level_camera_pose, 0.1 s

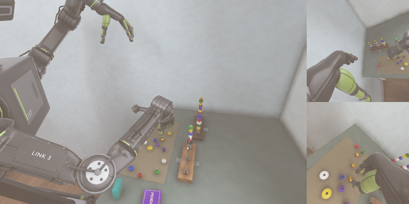R 21 497 639, 0 100 -1, 18 1 98, 10, tips 15 29 125, 15 65 126, 6 43 74, -10 40 66, -22 39 59. L -153 106 759, 0 100 0, -97 0 -24, 96, tips 15 12 123, 21 -106 124, 4 -106 125, -13 -107 122, -28 -104 102. Base. Camera 544, -2 47 88, 100 4 0
R505624410500600499518501598010t500500500i500500500m500500500r500500500l500500500 L462526440500600500403500476096t500500500i500500500m500500500r500500500l500500500 B500500500

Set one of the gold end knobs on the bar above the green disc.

R505626410500600499518501598010
